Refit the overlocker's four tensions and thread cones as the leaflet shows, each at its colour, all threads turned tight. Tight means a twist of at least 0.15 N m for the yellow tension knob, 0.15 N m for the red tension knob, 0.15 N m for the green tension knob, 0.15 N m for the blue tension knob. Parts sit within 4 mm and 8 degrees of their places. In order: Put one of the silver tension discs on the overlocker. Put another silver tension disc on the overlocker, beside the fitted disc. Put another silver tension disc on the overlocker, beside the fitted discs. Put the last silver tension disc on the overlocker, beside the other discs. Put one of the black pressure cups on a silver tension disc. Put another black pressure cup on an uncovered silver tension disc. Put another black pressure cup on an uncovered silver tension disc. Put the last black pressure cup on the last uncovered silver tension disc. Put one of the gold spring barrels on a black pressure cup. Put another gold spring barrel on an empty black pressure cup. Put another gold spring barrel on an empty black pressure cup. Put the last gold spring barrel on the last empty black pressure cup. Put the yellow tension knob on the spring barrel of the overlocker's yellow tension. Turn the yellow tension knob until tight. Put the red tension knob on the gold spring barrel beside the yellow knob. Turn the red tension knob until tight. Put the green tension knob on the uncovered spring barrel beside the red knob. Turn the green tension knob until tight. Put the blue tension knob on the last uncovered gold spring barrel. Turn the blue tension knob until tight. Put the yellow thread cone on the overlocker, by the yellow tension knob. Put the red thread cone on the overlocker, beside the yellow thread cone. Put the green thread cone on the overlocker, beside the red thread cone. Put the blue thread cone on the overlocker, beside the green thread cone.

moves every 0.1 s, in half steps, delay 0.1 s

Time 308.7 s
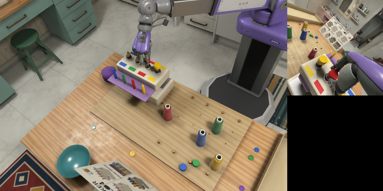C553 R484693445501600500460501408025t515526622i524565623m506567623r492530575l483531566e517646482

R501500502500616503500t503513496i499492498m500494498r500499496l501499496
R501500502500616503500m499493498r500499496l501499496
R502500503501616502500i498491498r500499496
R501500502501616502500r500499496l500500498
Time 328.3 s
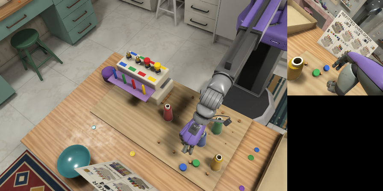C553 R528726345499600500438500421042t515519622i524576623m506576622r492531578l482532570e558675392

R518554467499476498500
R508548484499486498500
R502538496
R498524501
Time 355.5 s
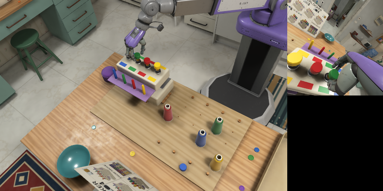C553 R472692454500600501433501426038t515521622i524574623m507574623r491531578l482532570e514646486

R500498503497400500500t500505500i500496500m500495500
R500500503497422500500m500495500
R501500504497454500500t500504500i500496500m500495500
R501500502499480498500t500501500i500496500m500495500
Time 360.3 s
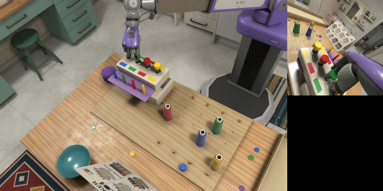C553 R472692454500600500484500401026t515525622i524565623m506567623r492531578l481532570e500645490

R502500503500526500500t500512497i499497499m500493498r500499496l502499496
R501500502500554500500i499496499m500493498
R501502502500584500500r500499496l502499496
R501500502500604500500t501511497i499495499m500492497r500499496l502499496
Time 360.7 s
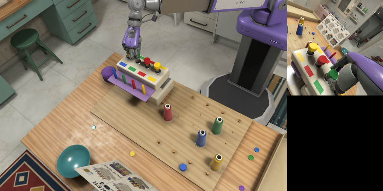C553 R472692454501600500452500412024t515527622i524565623m506566624r492530574l483531566e508645489

R502500503500614503500t501512497m500491497r500499496
R501500502500616503500t501513497i499494499r500499496l501499496
R504500502501618502500r500499496l501499496
R501500502501618502500m499490497r500499496
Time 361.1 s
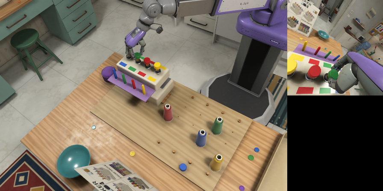C553 R472692454501600499404501472023t515527622i524565623m507566624r492529570l484530561e523646477

R501500502501618502500r500499496l500500498
R501500502501618502500r500499496
R502500503503618500500
R504500502503620500500r499500497l500501499
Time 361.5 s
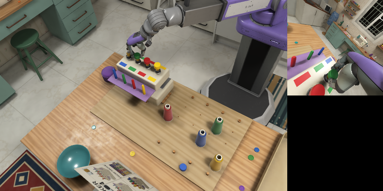C553 R472692454500600499414501550023t516527622i524565623m506566624r492528567l483530559e522645458

R503500500502618499500
R501500502502614499500t500509497i499495499m500492497r500500498
R503500500502598499500t500503499i500498500m500497499r501500500l500500501
R503500500502576499500t500499500i500501500m500501500r501500501
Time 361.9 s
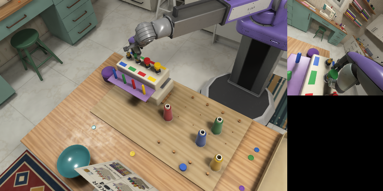C553 R472692455499600499472500596024t516527622i524565623m507566624r492528565l483530557e508645444

R503500500500546497500r500500501
R503500500500514497500t500499500i500501500m500501500
R503500500500478497500t500499500i500501500m500501500
R503500500500446500500t500497500i500504500m500503500
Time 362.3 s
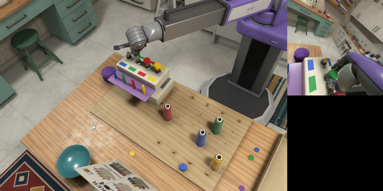C553 R472692454500600500486500599028t516525622i524568624m507568624r493528566l483530558e504644443

R501500502500416500500t500494500i500511500m500508499r500500503l500500502
R501500502500396500500t500495500i499509499m500506499r499501505l500501505
R502500503500384500500t499498500i500504499r499501505l500501505
R502502503500382503500i500499500r499502506l500501506
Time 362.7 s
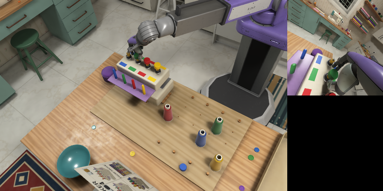C553 R472692454501600500428501570040t516520622i523577623m507575623r492529571l483531562e518645452

R502500503500382503500i500497500m500499500r500502505
R501500502498382501500i500498500r500502505
R501500502498382501500l500501502
R500500503497382502500l500501505
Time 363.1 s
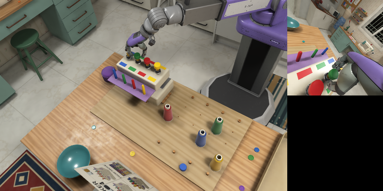C553 R472693454501600501400501496038t515521622i524574623m506574623r492531577l482531566e524646471

R501498504497384502500r500500501
R501498504496382501500
R501498504497382500500
R500498503497384500500t500503500i500498500m500498500
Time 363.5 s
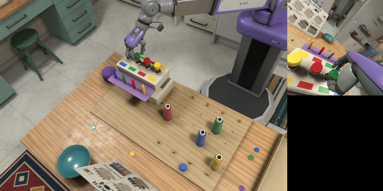C553 R472693454500600501426501433038t515521622i524574623m506574623r492531578l482532570e518646483

R500498503497400500500t500506500i500494500m500494500
R500500503497422500500
R501500504499454498500t500505500i500494500m500494500
Rt500500499i500494500m500494500
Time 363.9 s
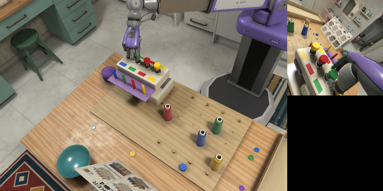C553 R472692454499600500482500402028t515525623i524568623m506568623r492531578l482532570e500645490

R501500502499496498500i500494500m500497500
Rt500504499i500498500m500498499
Rt501511498i499497499m500497498r500500497l500500499
R502502503500514500500t501514497i499496499m500495498r500499496l501499496
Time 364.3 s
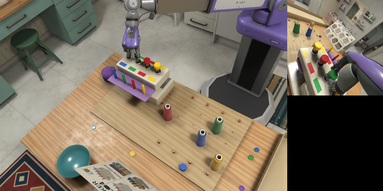C553 R472692454500600500484500401026t515525622i524566623m506567623r492531578l482532570e500645490

R504502502500540500500t501511498i499496499
R503500500500570500500i499495499r500499496l502499496
R503500500500594500500i499494499r500499496l502500496
R503500500500610500500t502511497m499493498r500499496l501500496
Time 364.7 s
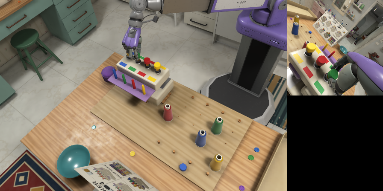C553 R472692454501600500445501417025t514527622i524566623m507567623r492530574l483531565e510645488

R501500502501616502500t502513496i499493498r500499496l501499496
R501500502500618503500t503513496i499492498m499492497r500499496l500499496
R501500502500618503500r500499496
R501500502501618502500r500499496
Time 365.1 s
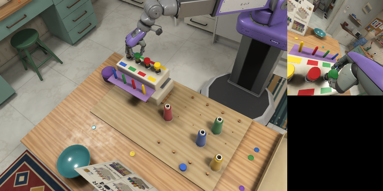C553 R472693454501600499402501481024t515528622i524567623m506567623r492529569l484530560e523646475

R501500502503618500500r500499496l500501498
R501500502504620502500
R501500502503618500500
R501500502501620502500r500500497
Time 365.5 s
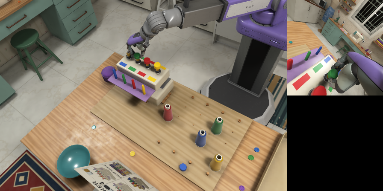C553 R472693454500600499419501558024t516528622i524567623m506566623r492528566l483531557e521645456

R501500502503618500500
R501498502503608500500t500506498i499496499m500497499r500500499
R501498502502590499500t500501500i500501500m500501500r500500501
R501498502502562499500t500499500
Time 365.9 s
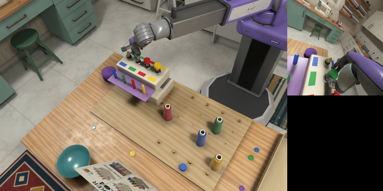C553 R472693454499600499478500598025t515527622i524567623m506567623r492528565l483531557e506645444

R501498502500532497500i500501500m500501500
R501500502500496497500t501500500i500501500m500501500
R501502502502462499500t501499500i500502500m500501500
R501502502500430500500t501495500i500505500m500505500r500500501l500500501
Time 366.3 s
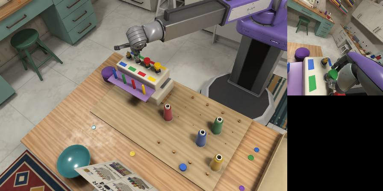C553 R472692454500600500486500599028t515525622i524568623m506568623r492528566l483531557e503644442

R501500502500404500500i500505500m500506500r499502505l500500502
R501500502500390500500r499501506l499500508
R503500500500384503500l500500506
R503500500498382501500r500502507l499501507
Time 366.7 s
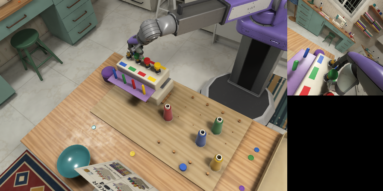C553 R472693454501600500422500562038t516521622i524574623m506574623r491529572l482531563e520645454

R502500503498382501500m501500500r500501503l500501502
R502500503498382501500r500501503l500501502
R502500503497382502500t499500500r500501502l500501505
R501498504497382502500
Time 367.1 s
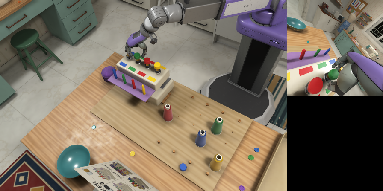C553 R472693454501600501401501487038t515521622i524574623m507574623r492530576l482532566e524646473

R501498504497382502500r500501502
R500498503497382500500
R500500503497382500500
R500498503497392500500t500504500i500497500m500496500
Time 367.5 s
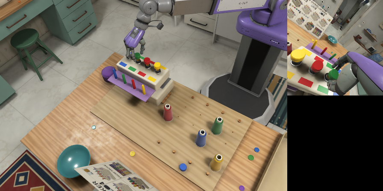C553 R472693454500600501441501419038t515521622i524574623m507574623r492531578l482532570e512646487

R500498503497410500500t500506500i500495500m500495500
R500500503497438500500m500495500
R502500503499468498500t500505500i499495500m500495500
R502500503499490498500t500500499i499495500m500495500
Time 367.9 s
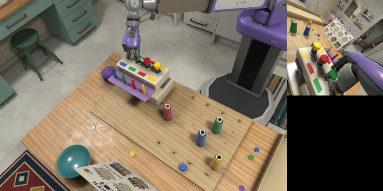C553 R472692454499600500482500402029t515525622i524569623m507569623r492531578l482532570e501645490

Rt500499500i500495500m500495500
Ri500495500m499500500
R501502502500504500500t500506499i500499500m500498499r500500499
R501502502500526500500t501511498i499497499m500496498r500499496l501500498
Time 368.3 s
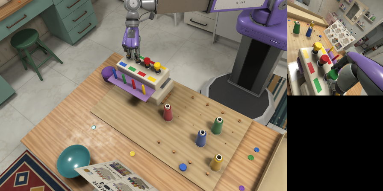C553 R472692454499600500483500401027t515525622i524565623m506567623r492531578l482532570e500645490

R501502502500554500500t501512497i499495499m500494498l501499496
R501500502500584500500t500509498i499495499m499495499r500499496l502499496
R501500502500604500500t500510498i499494499m499494499r500499496l502499496
R501500502500614500500t501511497m500494498r500499496l501500496
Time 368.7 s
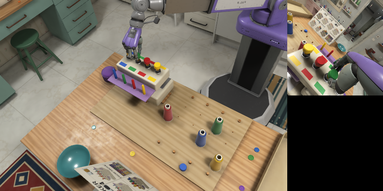C553 R472693454501600500437501423024t515527622i524565623m506566623r492530574l483531565e513646487

R501500502500618503500t501512496i499493498m500493497r500499496l501499496
R501500502500618503500t502513496m500492497r500499496l501499496
R502500503501618502500r500499496l501500496
R502500503501618502500r500499496l500500497
